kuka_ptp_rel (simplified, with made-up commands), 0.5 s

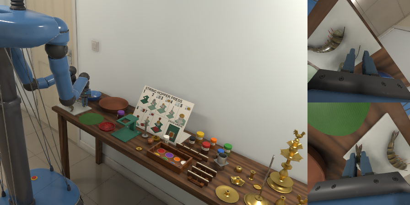R joints -25 11 92 0 -103 -22, 465 -36 52, 0 0 -100, -74 68 0, 15. L joints -14 11 94 0 -105 -44, 488 113 61, 0 0 -100, 85 52 0, 23. Torso joints 706. Base. Camera -865 -1332 965, 80 42 -43, 50 -86 9

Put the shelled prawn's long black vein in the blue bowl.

R: GRIP(13.7)
L: PTP_REL {A1 0.04, A2 -0.17, A3 -5.51, A4 -0.10, A5 5.63, A6 -0.64}
L: GRIP(18.1)
